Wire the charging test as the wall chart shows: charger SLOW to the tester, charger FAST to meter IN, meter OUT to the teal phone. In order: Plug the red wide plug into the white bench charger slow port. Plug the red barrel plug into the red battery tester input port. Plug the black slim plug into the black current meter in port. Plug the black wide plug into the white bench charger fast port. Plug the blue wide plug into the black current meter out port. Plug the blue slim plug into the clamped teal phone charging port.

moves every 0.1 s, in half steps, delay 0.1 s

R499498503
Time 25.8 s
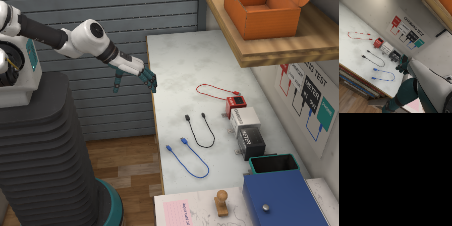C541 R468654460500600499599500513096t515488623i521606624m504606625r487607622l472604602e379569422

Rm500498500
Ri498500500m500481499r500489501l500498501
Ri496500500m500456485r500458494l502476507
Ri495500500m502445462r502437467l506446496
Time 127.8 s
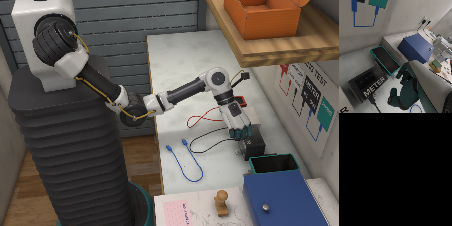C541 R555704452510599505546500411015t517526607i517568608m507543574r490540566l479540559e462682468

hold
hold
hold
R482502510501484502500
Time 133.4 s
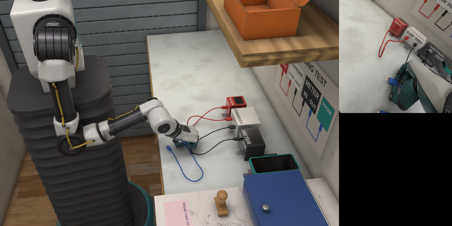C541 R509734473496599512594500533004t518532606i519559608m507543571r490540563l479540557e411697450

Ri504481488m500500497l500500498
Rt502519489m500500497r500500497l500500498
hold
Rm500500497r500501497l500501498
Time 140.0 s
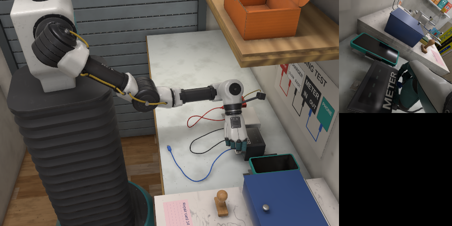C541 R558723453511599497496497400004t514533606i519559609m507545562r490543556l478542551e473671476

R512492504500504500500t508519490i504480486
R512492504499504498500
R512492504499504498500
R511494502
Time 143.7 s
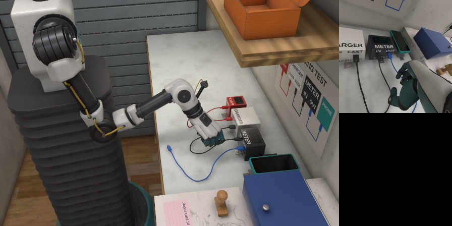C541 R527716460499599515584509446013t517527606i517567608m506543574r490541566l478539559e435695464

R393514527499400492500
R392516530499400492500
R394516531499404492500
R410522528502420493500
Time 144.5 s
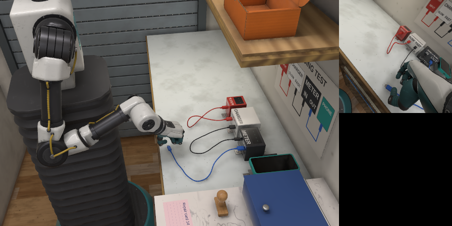C541 R494725468495599510589500545013t517527606i517567608m507543574r490541566l478539559e400692435

hold
R503500501500500500500
hold
hold
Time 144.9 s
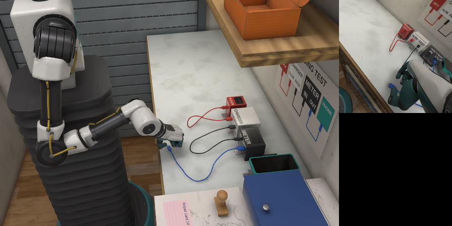C541 R494728468494599510589500546013t517527606i517567608m507543574r490541566l478539559e399692436

R501508491500518500500t500502499i500498499
R502518482500532500500t501504499i501496499m500500498r500500498l501500498
R501526485500528500500t500501500i500498500m500501500r500499500l501500500
R500524494i500501501m500500501l500500501
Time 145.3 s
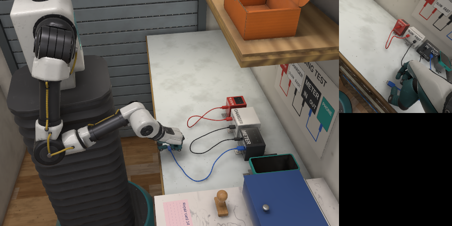C541 R494730466496599511594500534010t518529606i518565607m507543573r490541565l479539558e397692437

R501520502
R503512501i500501500r500500501
R503506501
R501502502
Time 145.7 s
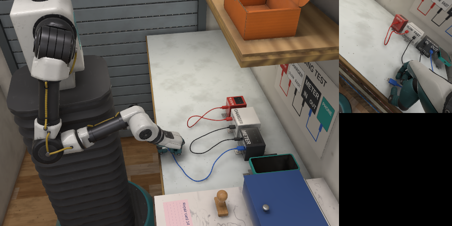C541 R494734465496599511595500532011t517528606i518566608m507543574r490540566l478539560e395692438

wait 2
Rt500505501i500495501
Ri500495500
hold
Rt500502500i501495500
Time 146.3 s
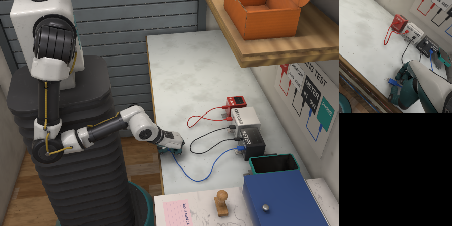C541 R494734465496599511595500532007t517531606i518563608m507543574r490540566l478539560e395692439

Ri501495500
Rt500498500i501495500
Rt500497500i500495500
Rt501506497i501495497m500500499r500501499l501500499
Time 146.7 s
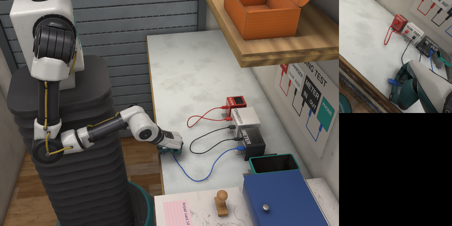C541 R494734465496599511595500532003t518532606i519558608m507543574r490540566l478539560e395692439

Rt502514494i502490494m500500497r500500497l501500497
Rt502519491i503487491
Rm500500497r500500497l501500497
Rt502518490i503484489m500500497r500500497l501500497
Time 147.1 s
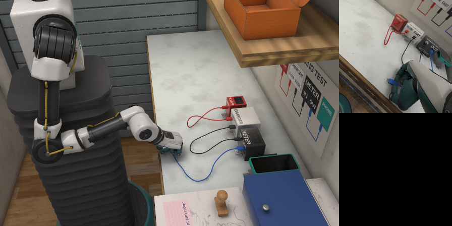C541 R494734465496599511595500532001t518533606i519557607m507543572r490540564l479539557e395692438

Rt502518490i504483489m500500497r500500497
Rm500500497r500500497l500500498
Rm500500497r500500497l500500498
hold
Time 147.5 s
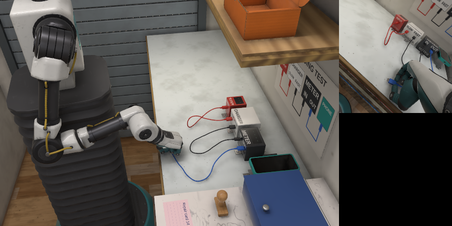C541 R494734465497599511595500532001t518534606i518557608m507543568r490540560l479539555e395692438

Rm500500497r500501498l500501498
hold
R501490502
R503470501m500501498r499501499l500501499
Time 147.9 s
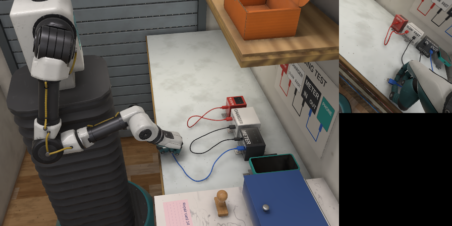C541 R494734465497599511595500532001t518534606i518557608m507543564r491541558l479540552e395692438

R508448497500506500500t502516491i504484490
R516434490500514500500t501512494i502488493r499501499l500501499
R534440477499534503500t501508496i502492495m500501499r500501499
R561452457498560505500l500501499
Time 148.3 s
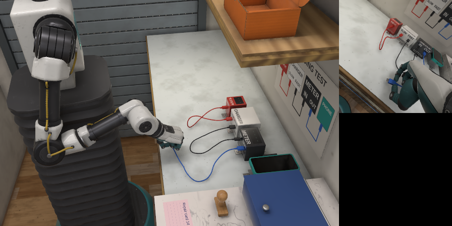C541 R496724464497599512596500526001t518534606i523556608m507544563r490541557l478541551e397692436

R583466441498582507500t501509495i497491494r500502499
R595474432498594505500t501511494i500489493
R601478430497600503500t501512493i501487492
R601480430496600501500t502514492i502486490
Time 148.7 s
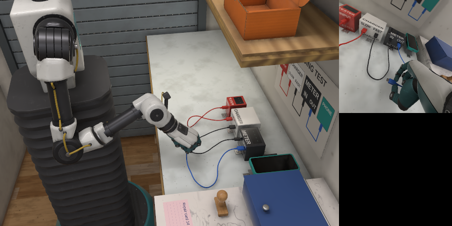C541 R512718452500599512596503473002t517534606i519557608m507545562r490543556l478542550e411695440

R602482434496600499500t502516491i502484489
R606486439496600499500t503518490i503483488
R608490445495596498500
R606494452497590497500
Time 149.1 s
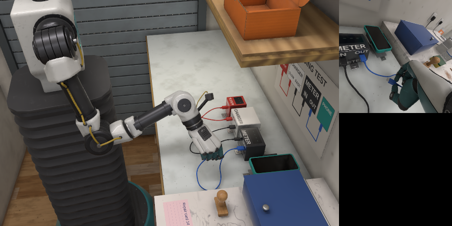C541 R532715439507599508559503419002t518534606i519557608m507545562r490543556l478542550e435694449

R594504460497578497500
R575516471497560497500
R553532481497538497500
R531542493497520499500
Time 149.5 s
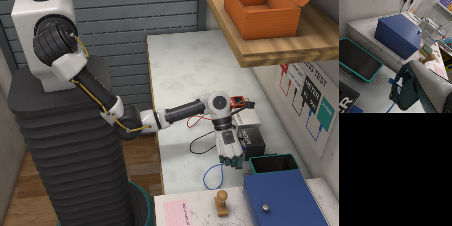C541 R549718431511599502515501401002t518534606i518557608m507545562r490543556l478542550e459685455

R515536499
R505518502
Rt502516491i504484489
Rt501511494i503488493
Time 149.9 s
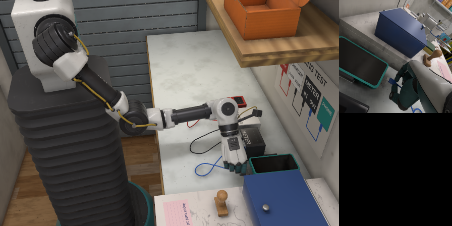C541 R553724430511599501509500400002t518534606i518557608m507545562r490543556l478542550e464681458

Rt501508496i502492495
R498496501499498498500t500508496
R500494500496494499500
R504492499493490498500
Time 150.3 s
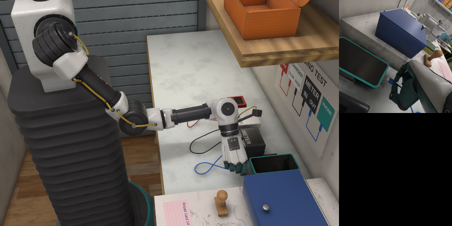C541 R553724430512599501510500400002t518534606i519557608m507545562r490543556l478542550e464682458

R509492501494490500500
R511496502
R510496503
R507496502499502498500
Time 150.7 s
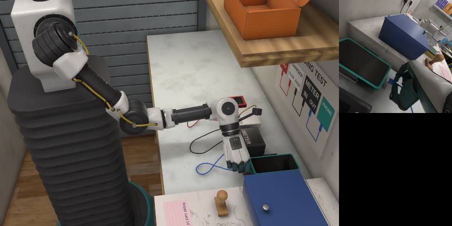C541 R555723430512599498515496401002t518534606i519557608m507545562r490543556l478542550e464681458

R507496502499508498500
R508496504497514499500
R510494505497518499500t502508496i501490494
R513494506497520499500t503510495i502488493
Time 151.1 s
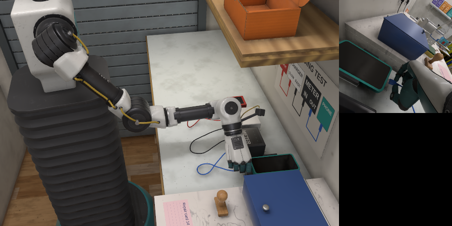C541 R556723430512599496509495400002t516534606i519557608m507545562r490543556l478542550e467679459

R514494504497518499500t504512494i503487491
R517492505497516499500t504514493i502485490
R514494504t505516491i502484488
R513494502500506500500t505518490i504483488
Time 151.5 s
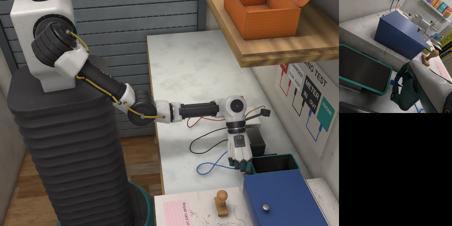C541 R557723430511599493497494400002t515534606i518557608m507545562r490543556l478542550e472675462

hold
Rt506518490
hold
hold
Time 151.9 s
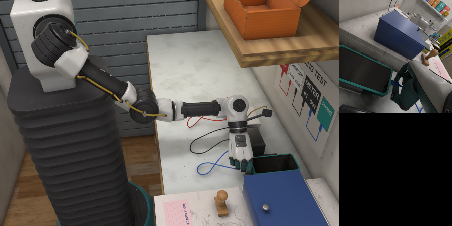C541 R558723430511599493496494400002t514534606i518557608m507545562r490543556l478542550e473673463

R503494501500496500500t504509495i502490494
R500494500500492500500t499500500i500499500
R494496500500488500500t500498500i500502500
R489498500502488499500t500496501i500504500
R485500501506492498500t501497500
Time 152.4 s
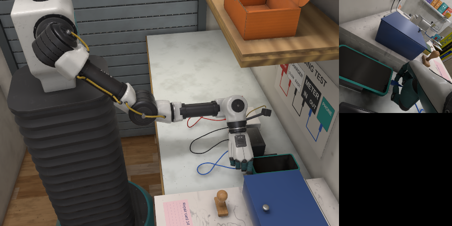C541 R558723430511599494500494400003t514534606i518558609m507545562r490543556l478542550e472675462

R485498499512496498500t500498500
R483498500510502499500t501501500i499502500m500499505r500498504l500498504
R481498500506506500500t502502500m500498507l501497504
R482500502500508500500i500500499m500498508r500498507l500499504
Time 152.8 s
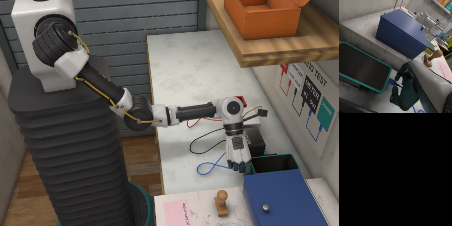C541 R556724430513599500503500400007t515531607i518561609m507545563r490543556l478542551e468679459

R488498502500506500500m500500506r500500504l500500502
R492498501500504500500t501500500m500501505r500500504l500500502
hold
Rt501500500r500500502l500500502
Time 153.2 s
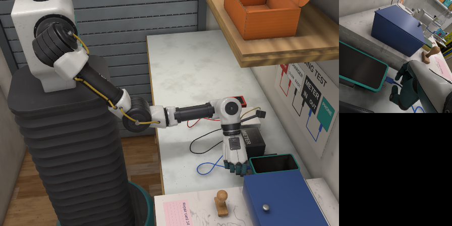C541 R554724430513599500499500400005t516532607i518562608m507543572r490541563l478540555e467679459

Rr500500502
Rl500500502
R499496503t500505500i500495500r500499501l501499502
Rl501499502
Ri500495500
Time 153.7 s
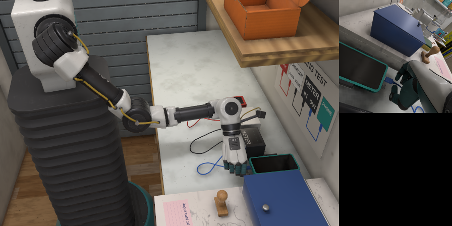C541 R553724430513599500499500400004t517533607i518561608m507544574r490541566l478540558e467679459

Ri500495500
Ri500495500
Rt500496500i501495500
Rt501505496i501494496m499500499r500500499l500500499
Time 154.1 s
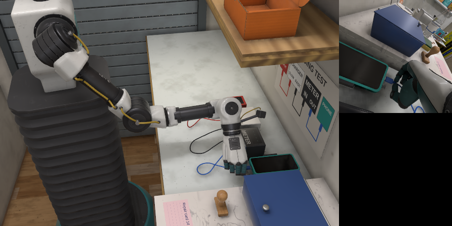C541 R554724430513599500499500400000t517537607i519554608m507544574r490540566l479539559e467679459

Rt502514492i503488491m500500497r500500497l501500497
Rt503520488i504484488
Rm500500497r500500497l501501497
Rm500500497r500500497l501500497
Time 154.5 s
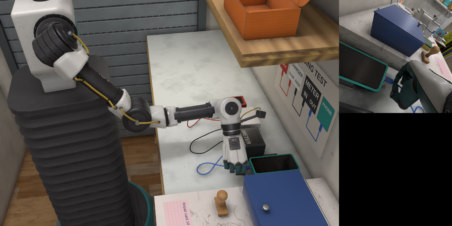C541 R553724430513599500499500400000t518538605i519552607m507544571r490540564l479539557e467679459

Rt502515491i503487491m500500497l500500498
Rt501512494i502489494m500500497r500500497l500500498
Rt501509496i502492496m500500497r500501498
R503496501500502500500t501506497i501494497l500501499
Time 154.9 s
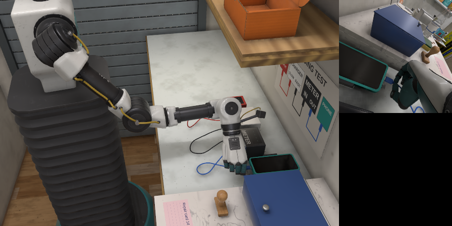C541 R553724430513599500499500400000t517538606i519552607m507544568r490540560l479539554e467679459

R504492501500504500500t501504498i501496498m500500501r500501500l500501501
R507490502500508500500m500500503r500501502l500500502
R510488503500508500500
R514490504499508498500m500500502r500500502l500500502
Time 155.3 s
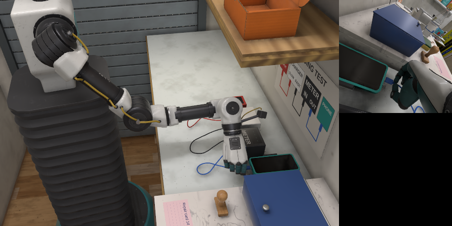C541 R554724430512599500496500400000t517537606i519552608m507544567r490541560l479540554e468678459

R514494504499508498500
R515494505499508498500t502506498i501494497
R517494505500508500500t502506497i501494496
R517494505
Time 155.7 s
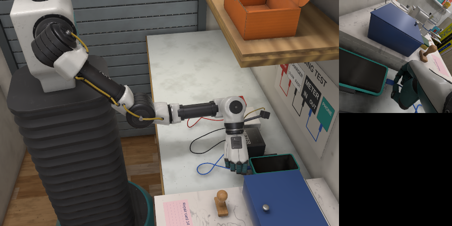C541 R555723430512599499491500400000t515538606i519553608m507544569r491541562l478540556e471676460

Rt503507496i501492495r499500499l501500499
hold
Rt504508496i502491495m500500499
Rt503509495i502490494r500500499l500500499
